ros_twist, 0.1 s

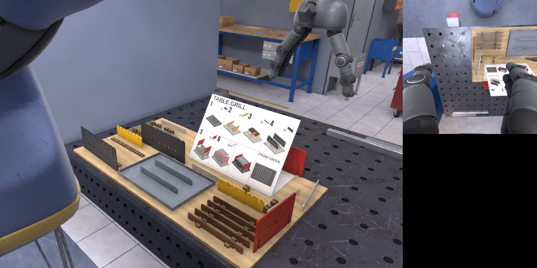R 694 -226 532, 0 0 -100, 0 100 0, 152, tips 0 -92 177, 15 90 178, -15 90 178. Base. Camera 35 -583 725, 61 66 -44, 74 -67 2

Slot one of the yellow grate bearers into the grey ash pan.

twist: {linear: {x: -0.004, y: -0.003, z: 0.002}, angular: {x: 0.00, y: 0.00, z: 0.00}}
gripper: {position: 0.152}
thumb: {thumb_x: 0.000, thumb_y: 0.000, thumb_z: 0.000}
index: {index_x: 0.000, index_y: 0.000, index_z: 0.000}
middle: {middle_x: 0.000, middle_y: 0.000, middle_z: 0.000}
cmd_vel: {linear: {x: 0.085, y: 0.255}, angular: {z: 0.36}}
